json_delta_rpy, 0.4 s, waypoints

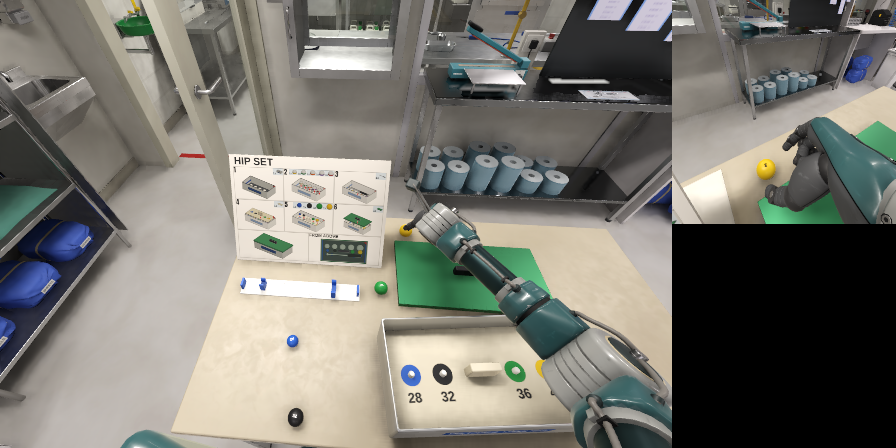R 715 9 98, 28 45 -85, 84 -54 -1, 35, tips 15 12 124, 15 81 125, 6 43 75, -10 40 66, -21 39 59. Base. Camera 129 26 692, 62 24 -74, 36 -93 0

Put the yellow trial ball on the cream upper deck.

{"arm": {"position": {"x": 33.1, "y": 17.5, "z": -40.6}, "rotation": {"roll": 0.9, "pitch": -1.1, "yaw": -4.3}, "thumb": {"thumb_x": 0.0, "thumb_y": -0.2, "thumb_z": 0.0}, "index": {"index_x": 0.3, "index_y": 0.0, "index_z": 0.1}, "middle": {"middle_x": 0.0, "middle_y": 0.0, "middle_z": -0.4}, "ring": {"ring_x": -0.1, "ring_y": -0.7, "ring_z": 0.0}, "little": {"little_x": 0.3, "little_y": 0.0, "little_z": 0.1}}}
